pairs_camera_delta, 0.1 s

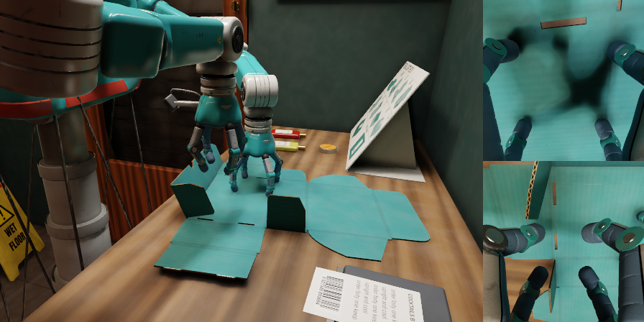R -41 3 615, -1 93 36, 83 -19 53, 46, tips 0 -30 123, 30 0 123, 0 30 123, -30 0 123. L 35 51 785, -1 94 35, 88 -15 44, 96, tips 0 54 123, 55 0 123, 0 -55 123, -55 0 124. Base. Camera 340, 1 -94 -35

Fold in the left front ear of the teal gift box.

R: position x=+4 y=+0 z=+1 rotation rx=+0.0 ry=+0.0 rz=+0.1 grip=+5 thumb thumb_x=+0 thumb_y=-3 thumb_z=+0 index index_x=+3 index_y=+0 index_z=+0 middle middle_x=+0 middle_y=+3 middle_z=+0 ring ring_x=-3 ring_y=+0 ring_z=+0 | L: position x=+1 y=+0 z=+4 rotation rx=+0.0 ry=-0.7 rz=-0.1 grip=-1 thumb thumb_x=+0 thumb_y=+0 thumb_z=+0 index index_x=-7 index_y=+0 index_z=+2 middle middle_x=+0 middle_y=+0 middle_z=+0 ring ring_x=+6 ring_y=+0 ring_z=+1 | base forward=+0 left=+0 turn_left=+0.0
